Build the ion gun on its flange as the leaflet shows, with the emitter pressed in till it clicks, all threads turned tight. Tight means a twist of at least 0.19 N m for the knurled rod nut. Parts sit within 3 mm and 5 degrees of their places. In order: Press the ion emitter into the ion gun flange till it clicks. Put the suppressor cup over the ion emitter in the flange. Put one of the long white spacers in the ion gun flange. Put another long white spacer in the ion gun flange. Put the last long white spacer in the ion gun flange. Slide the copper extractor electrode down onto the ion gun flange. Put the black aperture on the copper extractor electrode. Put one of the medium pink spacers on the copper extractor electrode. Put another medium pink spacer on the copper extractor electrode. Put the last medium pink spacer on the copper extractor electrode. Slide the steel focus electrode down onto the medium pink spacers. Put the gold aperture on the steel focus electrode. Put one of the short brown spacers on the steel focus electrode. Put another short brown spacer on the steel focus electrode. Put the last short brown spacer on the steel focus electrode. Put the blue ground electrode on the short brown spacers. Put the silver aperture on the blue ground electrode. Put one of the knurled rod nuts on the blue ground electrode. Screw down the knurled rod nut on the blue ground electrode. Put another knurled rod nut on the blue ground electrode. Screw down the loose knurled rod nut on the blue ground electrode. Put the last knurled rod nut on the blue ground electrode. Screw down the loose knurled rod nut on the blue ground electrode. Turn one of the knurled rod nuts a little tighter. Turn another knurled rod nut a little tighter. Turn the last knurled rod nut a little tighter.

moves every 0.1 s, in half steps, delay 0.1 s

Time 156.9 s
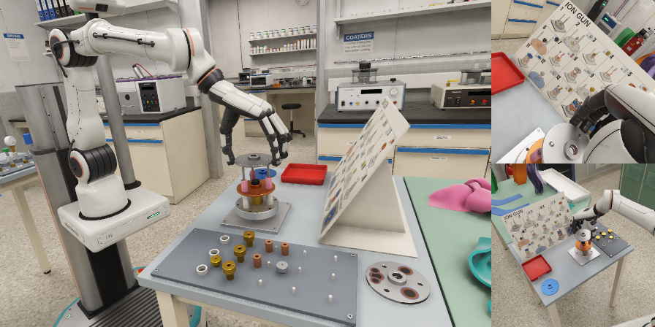C519 R499551418500600500600500494093t521511677i530625678m506625678r482620672l461623655e376477466

R498524500
R498534500
R496536500
R498528500
R498516500t501518499
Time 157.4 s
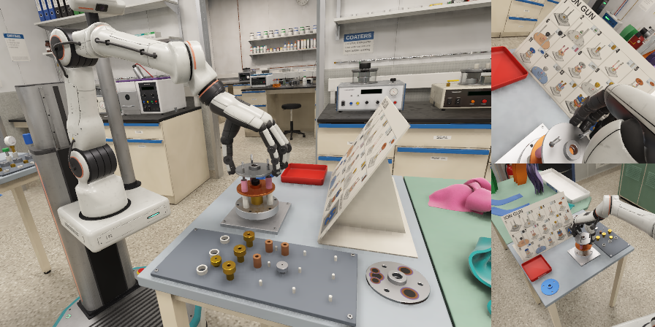C519 R499558418500600500600500494093t521511677i530625678m506625678r482620672l461623655e377477465

hold
hold
hold
R498498500t501514500i499491500m500495499
R498502500t500505500i500497500m500498500
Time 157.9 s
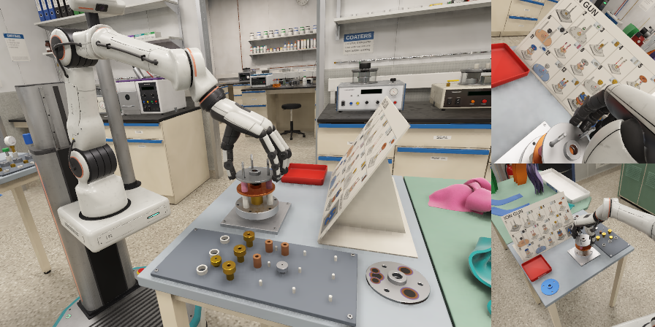C519 R499561418500600500600500494093t521511677i530625678m506625678r482620672l461623655e377477465

Rt500499500i500501500m500501500
Rt500499500m500502500r500502500l500502500
Rt500499500i500502500m500502500r500503500l500501500
Rt500498500i500502500m500503500r500504500l501499501
Rt500494500i500505500m500505500r500506500l500506499
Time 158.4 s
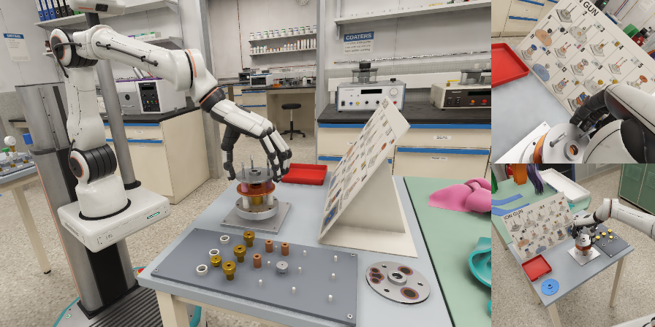C519 R499561418501600500600499494098t521508677i530627678m506627678r482622672l461624655e377477465

Rt500492500i500506500m500505500r500510500l500510497
Rt500495500i500503500m500503500
R498496500
R498484500
R498466500
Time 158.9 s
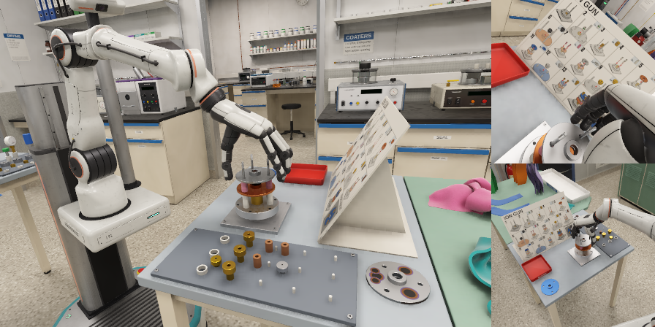C519 R499561418500600500600500494110t521501677i530632678m506632678r482632672l461634652e377477465

R496442500l500501500
R498426498
R498434500
R498458500
R498480500
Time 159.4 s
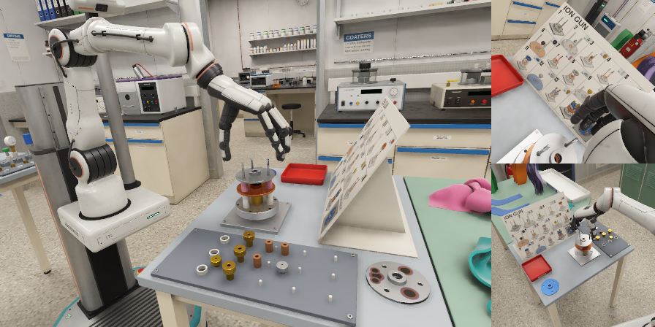C519 R499547418501600500600499494110t521501677i530632678m506632678r482633672l461633653e375477466

hold
hold
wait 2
Rt500499500i499501500m500499500
Rt500496500i497505500m500480496r500490500l500499500
Rt500490500i494511500m500453477r501454487l503474504
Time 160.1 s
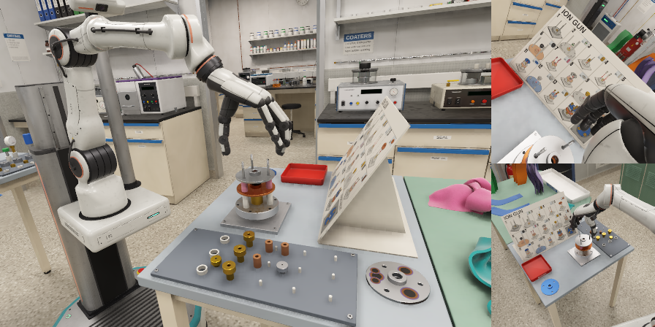C519 R499544418500600500600500494111t521500677i530633678m506631678r482632672l461632653e376477466

Rt500487499i493510499m502438447r503429454l508436487
Rt501489499i495509498m503455441r504442430l509427450
Rt501494499r502474444l505458431
Rr501496474l501490453
Rm500499492l499504482
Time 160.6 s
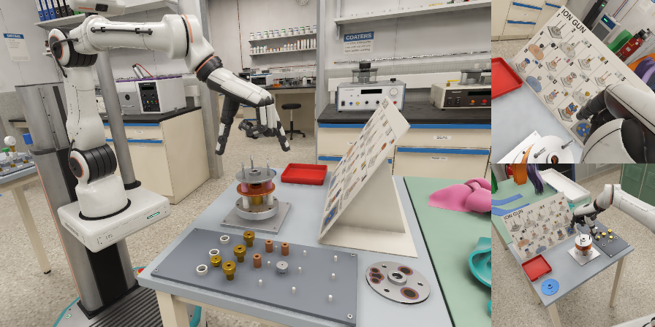C519 R499544418500600500600500494099t522485675i522648676m508562613r485556601l470553596e375477466

Rm500500494r501500497l501501495
R495498492t500506501i500495501m500500495r500501495l501501496
R490496479500504500500t499511501i499490502
R483498463498508500500t499512501i499489501
R476506450498510500500t500512500i500488500
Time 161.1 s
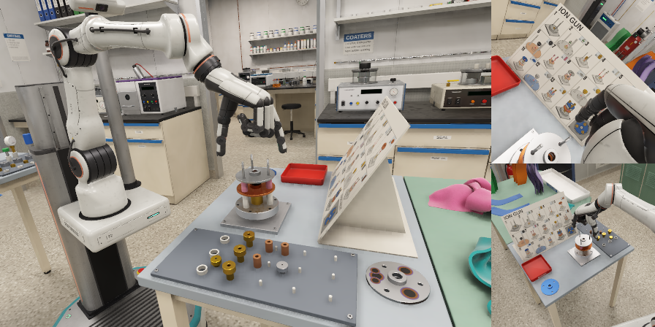C519 R498544414500600500600500492086t521494677i521640678m509562605r486557595l470556585e376477466

R472518444498510500500t500512500i500489500
R472528444498512500500t500511500i500488500
R474532446498512500500t500512500i500487500
R476532448498510500500t500511500i500488500
R476534448498510500500t500510500i500488500
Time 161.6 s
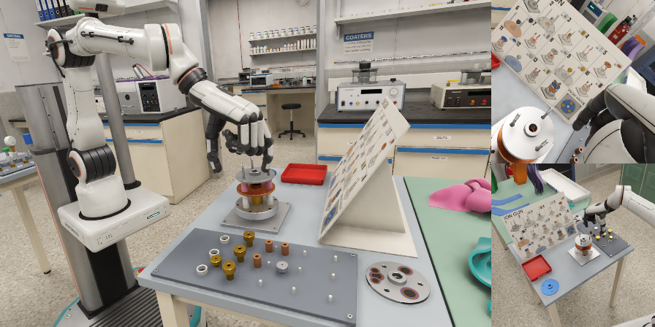C519 R491551399500600498598500481057t521512677i521620678m509562605r486557595l470556585e376477464

R476532448498512500500t500509500i500488500
R474530448496512500500t500509500i500488500
R474532448496510500500t500509500i500488500
R474532448498510500500t500510500i500490500
R476532448498510500500t500510500i500495500
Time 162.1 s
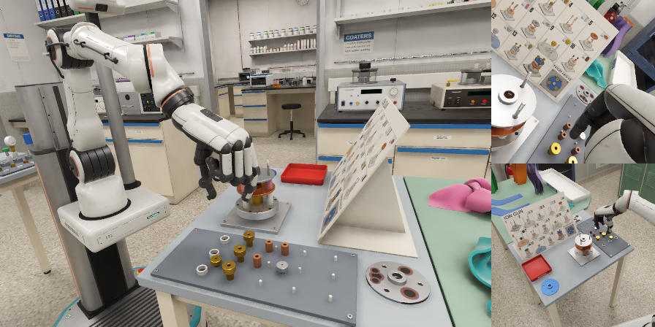C519 R485560385500600497596500472033t521527677i522601678m509562605r486557595l470556585e377478460

R476532448496512502500t500501500i500497500r500500499
R476532448496512502500t501506498i501490498m500500498r500500497l500500498
R476534450498510500500t500504500i499498500m500500501r500500499l500500499
R479540455498510500500t500505499i500497499m500501500
R484542467t500510498i500492498m500500497r500501497l500500497
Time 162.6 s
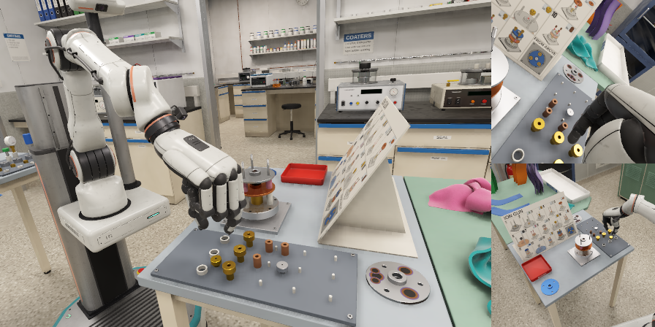C519 R479570370498600497592500462020t522536676i522594678m509561605r486557593l470556584e380479455

R491538485t500499500i499500500m500500501r500500501l500500501
R496526498498502500500t500503500i500497500m500500499r500500499l501500500
R498510502t499495502i499507502m500500503r500500502l501500502
hold
Rt500497501
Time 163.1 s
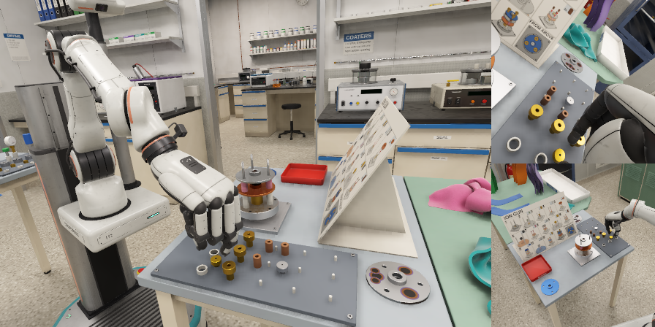C519 R477578367498600496591500459018t521539676i522594678m509561604r486557593l470556584e382480452

Ri500501500
R498502502t500503499i500497499
R498510500t501508498i501492498m500500498r500500499l500500499
R498518500t500503500i500497500m500501500r500500501l500499500
R498522502t500501500i500499500r500500501
R498522502t500506499i500493499m500500498r500501497l500500498
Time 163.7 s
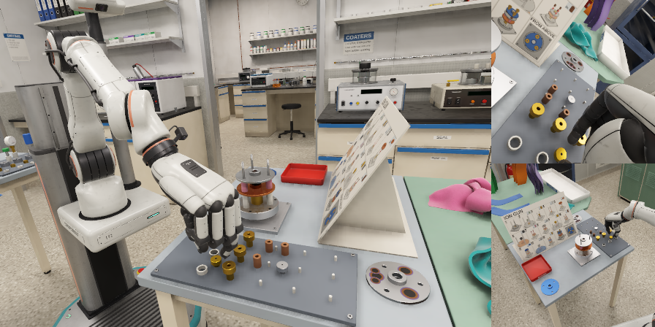C519 R477580367498600496591500460013t522542676i522591677m509562604r486557593l470556584e382481451

R498520500t500498500i499500500m500500501r500500499l501500500
R498514500t500504499i500495499m500500499r500500499l501501499
R498506500t501510498i502490497m500500496r500501496l501501497
Rt501515497i502486496r500500496
Rt501509498i501492498m500500495r500500496l501501496
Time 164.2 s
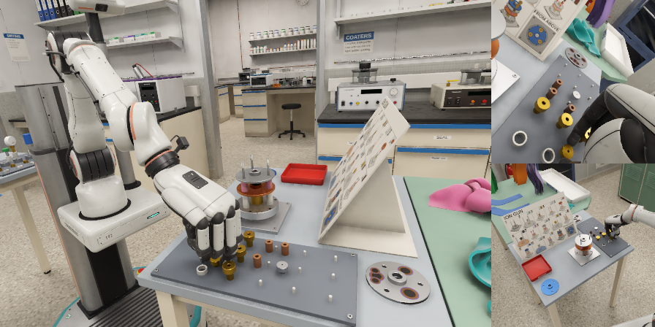C519 R477585367498600496591500460007t522546675i522586677m509562603r486558591l470556582e383481450

Rt500505499i500495499m500500496r500500496l501501497
Rm500500496r500501496l500501497
Rt501506498m500500496r500501496l500501497
Rt501508498i501493498m500500496r499501496l500501497
Rm500500496r499501496l500501497
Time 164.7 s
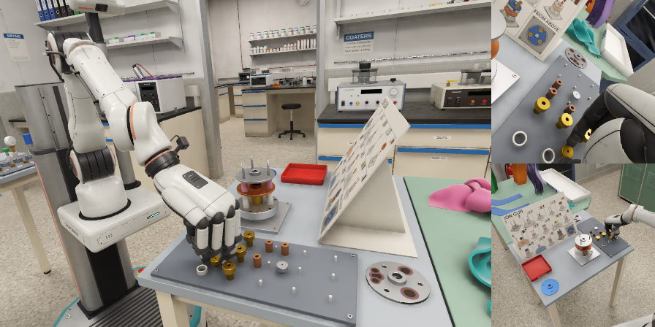C519 R477585367498600496591500460006t522547675i522585677m509562596r486558585l470558576e383481450

Rm500500496l500501497
Ri501492498m500501496r500502498
hold
R498492502
R498478502m500501499r499501499
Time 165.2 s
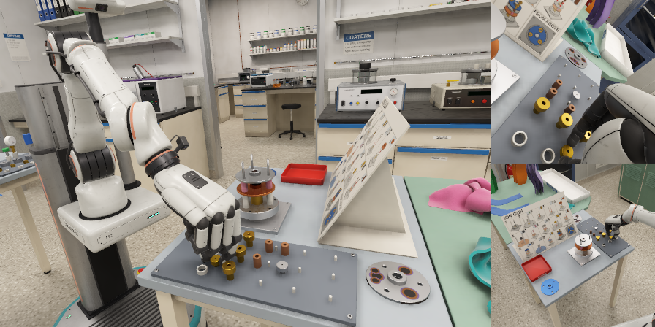C519 R477585367498600496591500460006t522547675i522585677m510563590r486560580l469559573e383481450

R503456508500498498500
R507436520500492498500
R517426541500486500500
R524428560500482502500
R531430572500478500500
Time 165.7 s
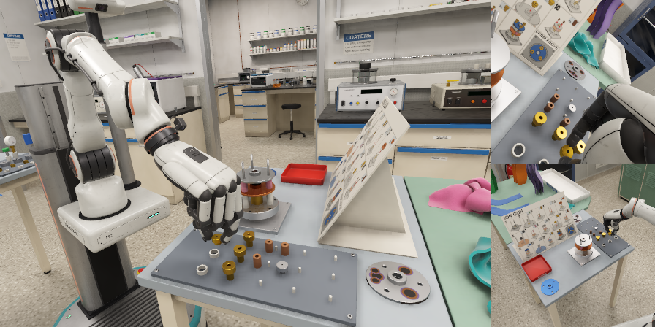C519 R479572371499600495594499465007t522547675i522585677m510564589r485561580l469559572e380479454

R532428578500476500500
R532430578502474500500
R532428578502474500500
R532430578502476500500
R534428580502476500500
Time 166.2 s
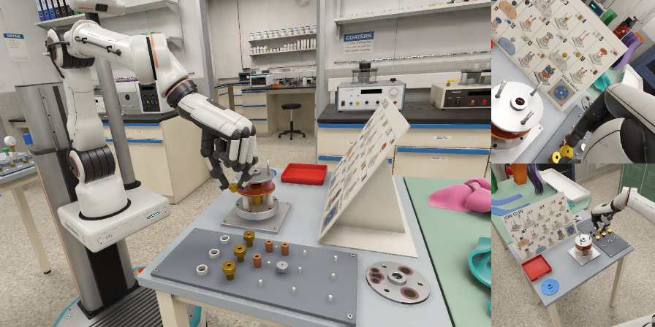C519 R488553392500600494599499487007t522547675i522585677m510564589r485561580l469559572e377478462

R531438574504476500500
R527454566504478500500
R522480559502480500500
R520510551502484500500
R515534537502488500500
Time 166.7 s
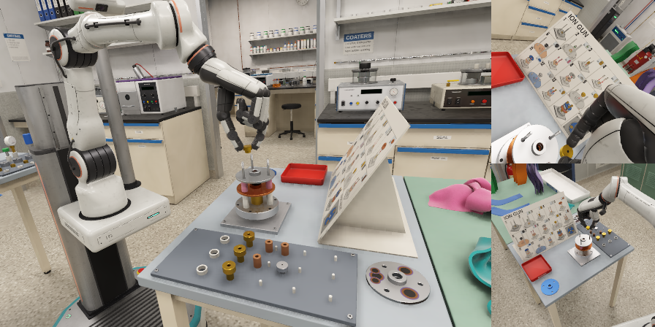C519 R497540411501600494600500508007t522547675i522585677m510564589r485561580l469559572e377477464

R507550520
R502550506502498500500
R498542502
R498526500
R496508500
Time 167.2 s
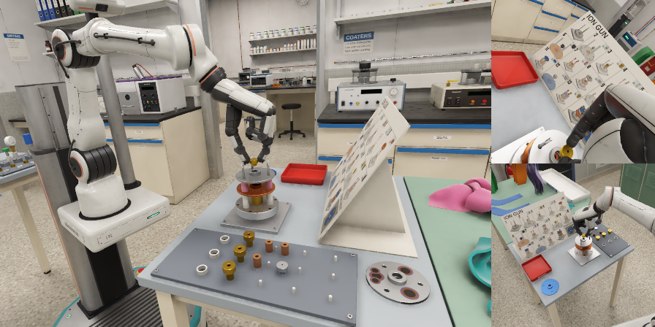C519 R499551417500600495599501514007t522547675i522585677m510564589r485561580l469559572e379478464

hold
hold
hold
R500500500
R500504500500500498500
R500506502
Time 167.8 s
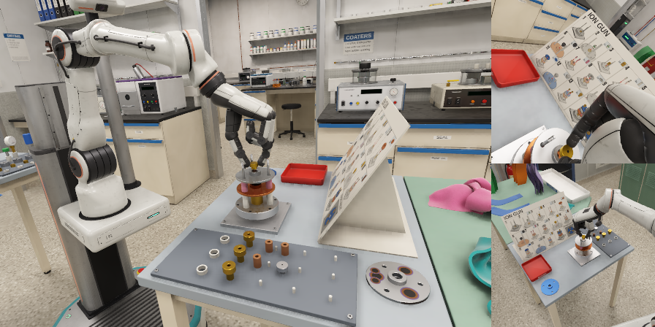C519 R499553417501600495599500514007t522547675i522585677m510564589r485561580l469559572e379478464

R498508502
R498508500
R498508500
R498506500
hold
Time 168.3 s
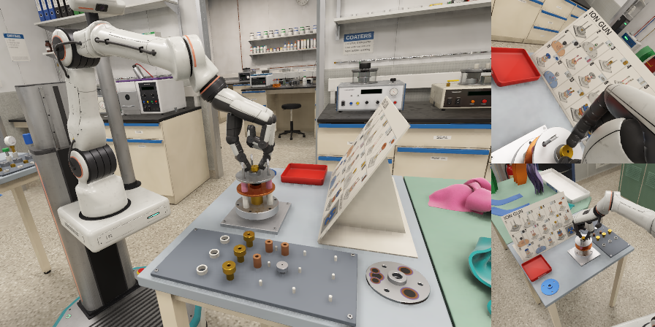C519 R500555417501600495599499514007t522547675i522585677m510564589r485561580l469559572e379478463

hold
Rt501506499i501494499
R496500500t500502500i500498500
Rt500499500i500501500
Rt500498500
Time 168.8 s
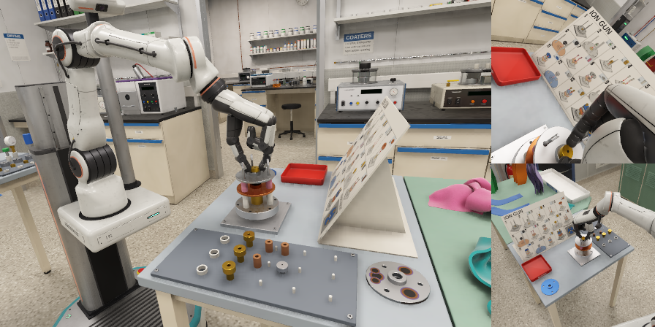C519 R499556417501600495599499514007t522547676i522586678m510564589r485561580l469559572e379478463

Rt500498500i500501500
Rt500498500i500502500
Rt500495500i499506500m500499503r500499502l500499502
Rt500494500i499507500r500498506
Rt500495500i499506500m499498510r500498505l501497507
